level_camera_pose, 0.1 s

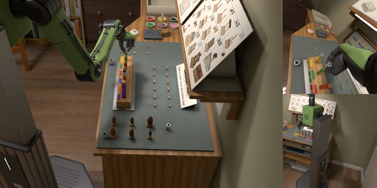R -44 969 1323, 0 100 3, 67 -2 74, 9, tips 16 34 124, 24 58 125, 6 57 125, -10 43 56. Base. Camera 1972, 3 70 71, 100 -4 0
R489742581500600503567498574009t500500500i500500500m500500500r500500500 B500500500

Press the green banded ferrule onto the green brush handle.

R489743581500600503567498574000t500507498i499497499m500496498
